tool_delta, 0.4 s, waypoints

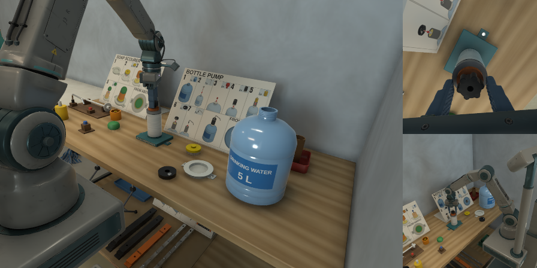R -173 272 858, 0 100 0, -1 0 -100, 47. Base. Camera 429, 2 42 91, 100 -5 0

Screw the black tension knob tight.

R500501500500501429500 B500500500
